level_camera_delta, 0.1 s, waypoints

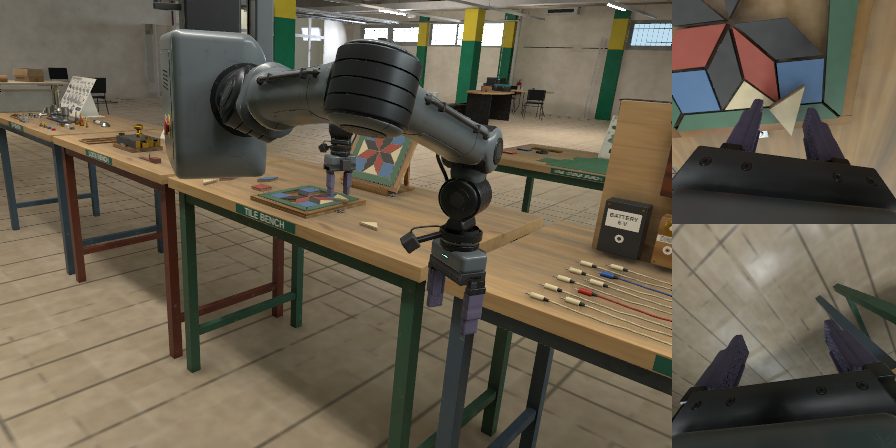R 217 405 810, 0 100 0, -36 0 93, 94. L 27 408 1666, 0 100 0, 87 0 50, 50. Base. Camera 460, 1 30 95, 100 -5 0

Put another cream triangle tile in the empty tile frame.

R500500500 L501507498500499500500 B500500500
